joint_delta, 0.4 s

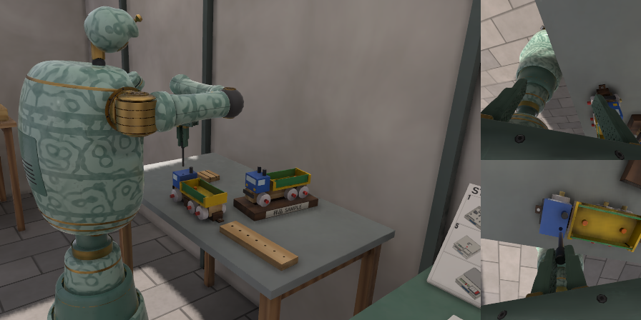R joints 96 1 -88 95 126 -112 -73, 386 68 237, 1 -1 -100, 39 -92 1, 12. L joints 40 84 -34 118 142 -112 129, 330 362 223, -17 -30 -94, 87 -50 0, 90. Torso joints 356. Base. Camera -402 -1198 658, 61 73 -31, 77 -64 4

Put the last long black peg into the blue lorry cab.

R489501498500487504496488 B500500500
